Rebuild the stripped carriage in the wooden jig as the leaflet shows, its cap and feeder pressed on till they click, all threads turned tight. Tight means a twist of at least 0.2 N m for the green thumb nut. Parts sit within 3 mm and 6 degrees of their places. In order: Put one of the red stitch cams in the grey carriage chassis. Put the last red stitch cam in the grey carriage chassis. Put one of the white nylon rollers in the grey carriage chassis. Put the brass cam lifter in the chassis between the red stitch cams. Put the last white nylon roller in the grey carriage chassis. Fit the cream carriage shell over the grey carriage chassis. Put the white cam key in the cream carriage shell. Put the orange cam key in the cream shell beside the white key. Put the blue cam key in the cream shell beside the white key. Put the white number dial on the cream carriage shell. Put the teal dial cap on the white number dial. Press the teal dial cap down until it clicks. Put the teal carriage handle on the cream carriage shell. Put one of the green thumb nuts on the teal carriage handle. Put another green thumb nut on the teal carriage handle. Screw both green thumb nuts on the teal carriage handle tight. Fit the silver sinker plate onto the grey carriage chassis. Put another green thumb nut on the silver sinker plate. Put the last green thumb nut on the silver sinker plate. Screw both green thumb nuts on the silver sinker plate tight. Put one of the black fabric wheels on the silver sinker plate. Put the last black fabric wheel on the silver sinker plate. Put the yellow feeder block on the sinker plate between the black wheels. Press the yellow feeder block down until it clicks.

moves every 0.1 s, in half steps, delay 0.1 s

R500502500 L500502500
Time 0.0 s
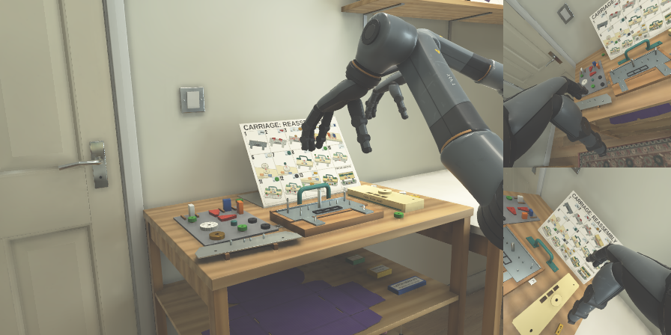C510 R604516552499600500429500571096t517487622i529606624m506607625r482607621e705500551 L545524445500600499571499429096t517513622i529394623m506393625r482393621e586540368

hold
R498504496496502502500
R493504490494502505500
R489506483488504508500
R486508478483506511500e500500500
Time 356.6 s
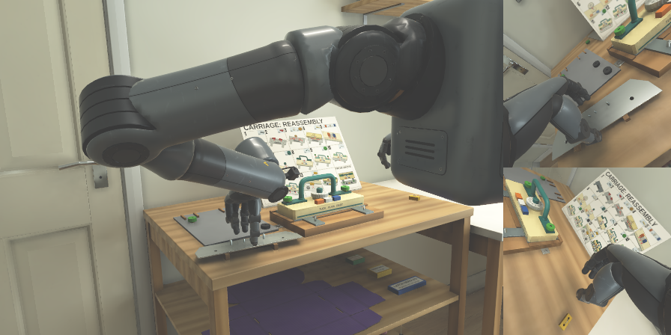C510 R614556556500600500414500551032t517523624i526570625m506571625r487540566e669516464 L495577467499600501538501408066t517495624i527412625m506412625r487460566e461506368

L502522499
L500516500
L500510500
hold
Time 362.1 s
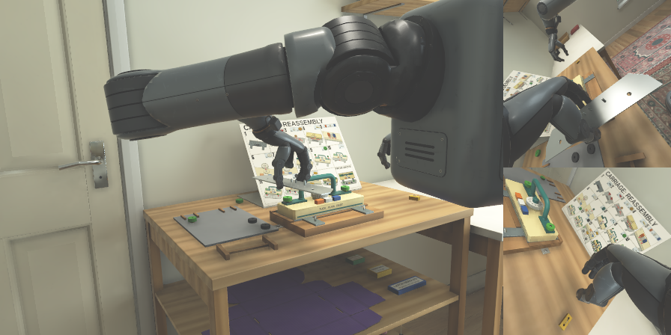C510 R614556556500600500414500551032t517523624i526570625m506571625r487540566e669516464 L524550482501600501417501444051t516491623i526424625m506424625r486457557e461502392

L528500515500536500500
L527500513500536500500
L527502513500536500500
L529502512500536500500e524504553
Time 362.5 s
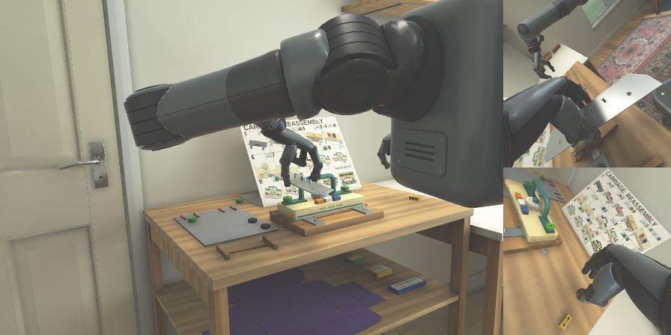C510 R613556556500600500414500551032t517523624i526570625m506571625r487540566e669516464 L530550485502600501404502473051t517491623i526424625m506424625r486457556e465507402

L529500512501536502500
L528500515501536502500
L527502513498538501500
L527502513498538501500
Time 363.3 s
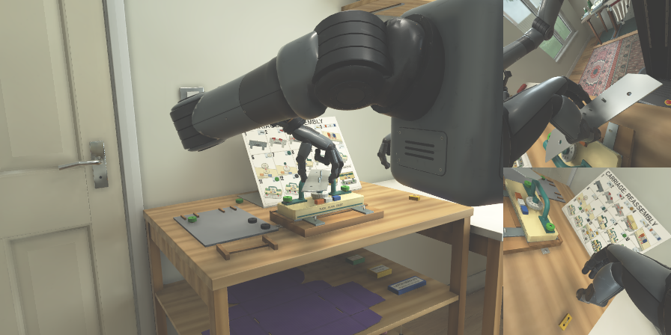C510 R613556556500600500414500551032t517523624i526570625m506571625r487540566e669516464 L542550491502600500404502529051t517491623i526424625m506424625r486457556e479510424

L528502515501536502500
L529502512498538501500
L529502512498538501500
L527502513501536502500
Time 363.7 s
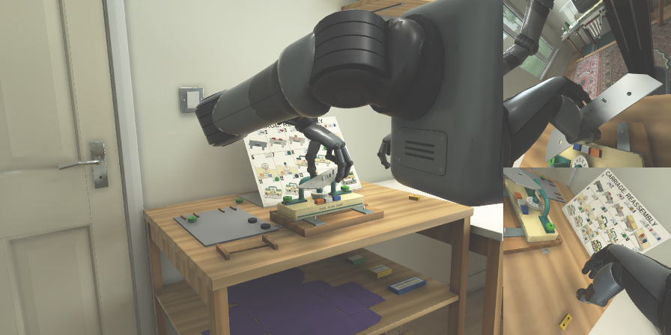C510 R614556556500600500414500551032t517523624i526570625m506571625r487540566e669516464 L547550494502600500414502551051t517491623i526424625m506424625r486457556e489509434

L527506513501536502500e549480536
L527510513501536502500
L527518513501536502500
L526538511500536500500e557490529
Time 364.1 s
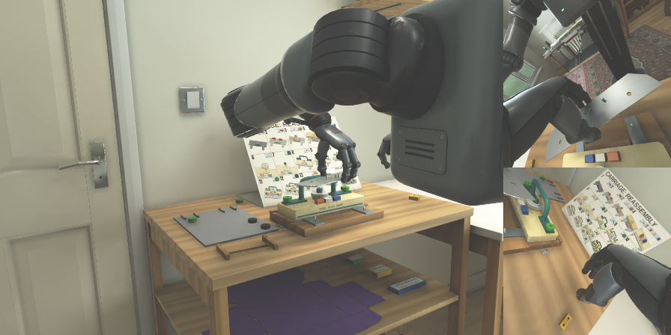C510 R613556556500600500414500551032t517523624i526570625m506571625r487540566e669516464 L554551497501600499434502575051t517491623i526424625m506424625r486457556e501506442

L524556512500532500500e557490525
L513570509501520502500e543502514
L504574503e524516503
L497564499e513520498
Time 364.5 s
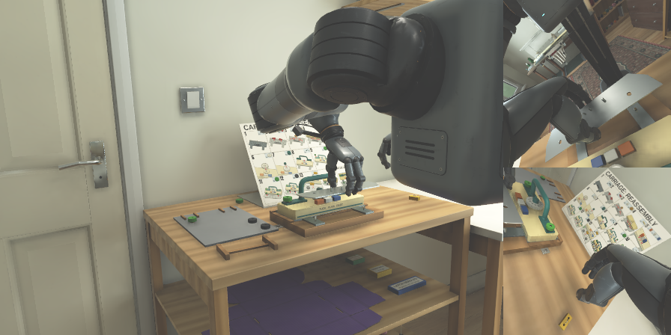C510 R614556556500600500414500551032t517523624i526570625m506571625r487540566e669516464 L559562499501600498453502588051t517491623i526424625m506424625r486457556e513506446

L497548499e508514498
L500526500
hold
L500500500
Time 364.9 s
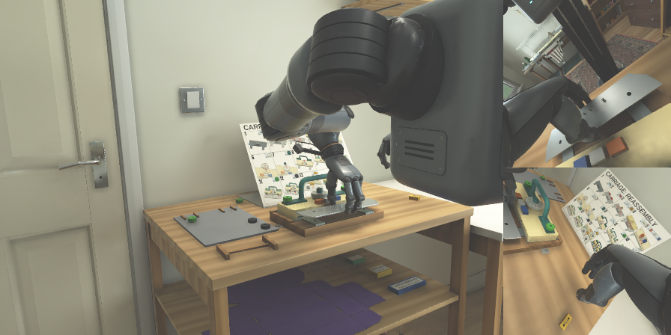C510 R613556556500600500414500551032t517523624i526570625m506571625r487540566e669516464 L559573499501600498453502588051t517491623i526424625m506424625r486457556e515510446

hold
L500502500500502500500
L503506501502506499500
L505512502502508499500
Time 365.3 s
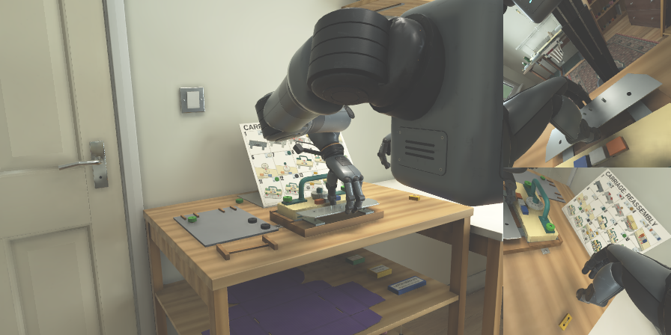C510 R614556556500600500414500551032t517523624i526570625m506571625r487540566e669516464 L559573499501600498453502588051t517491623i526424625m506424625r486457556e515510446

hold
L502504499
L500502500
hold
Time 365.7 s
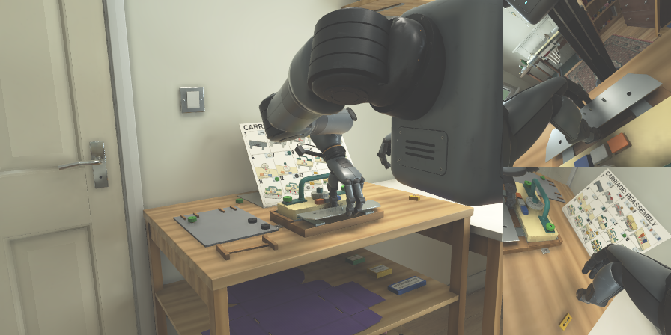C510 R614556556500600500414500551032t517523624i526570625m506571625r487540566e669516464 L560574499502600499456502590051t517491623i526424625m506424625r486457556e517510446

hold
hold
L502500499499500498500
hold
L500504500
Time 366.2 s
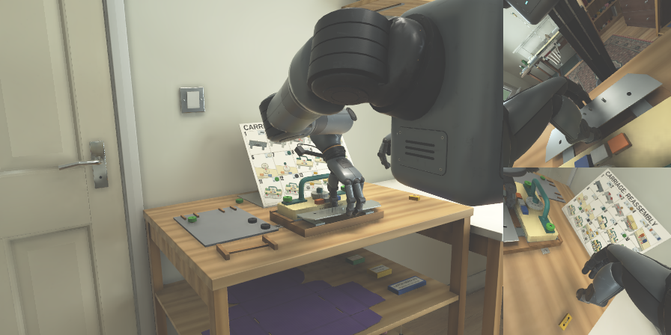C510 R614556556500600500414500551032t517523624i526570625m506571625r487540566e669516464 L560574499502600499456502590051t517491623i526424625m506424625r486457556e517510446

L500508500
L500510500
L500508500
L500506500
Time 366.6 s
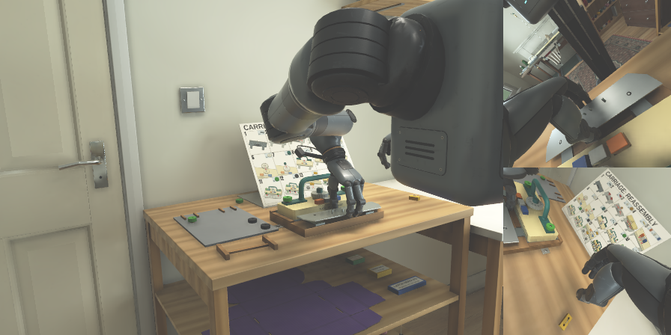C510 R614556556500600500414500551032t517523624i526570625m506571625r487540566e669516464 L560575499502600498456502590051t517491623i526424625m506424625r486457556e518511446

hold
hold
hold
L500496500
L500492500
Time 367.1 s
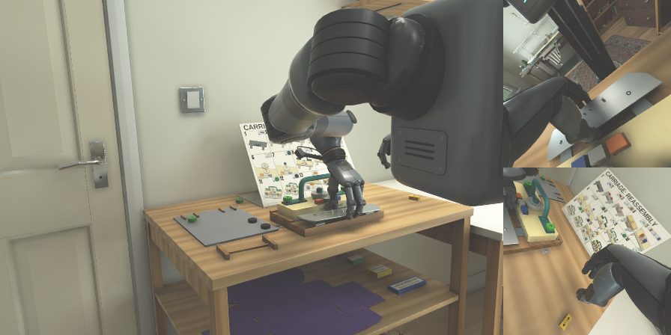C510 R614556556500600500414500551032t517523624i526570625m506571625r487540566e669516464 L560576499502600498456502590051t517491623i526424625m506424625r486457556e518511446

L500494500
hold
hold
L500500500
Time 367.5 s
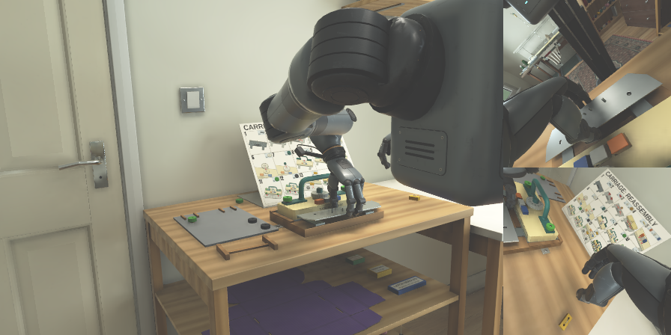C510 R614556556500600500414500551032t517523624i526570625m506571625r487540566e669516464 L560575499502600499456502590051t517491623i526424625m506424625r486457556e517511446

Lm500511497
L500504500
L500508500
L500508500
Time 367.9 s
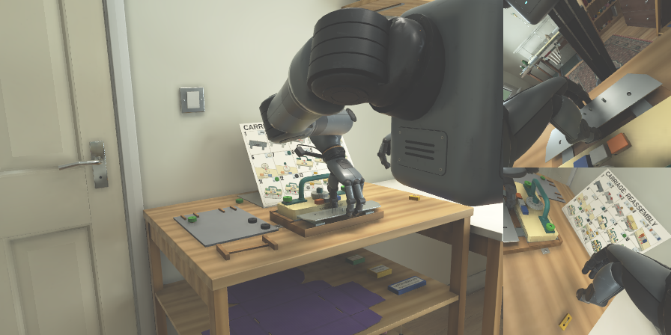C510 R614556556500600500414500551032t517523624i526570625m506571625r487540566e669516464 L560575499502600499456502590051t517491623i526424625m506424625r486457556e517511446

L500506500
hold
hold
hold
L500498500
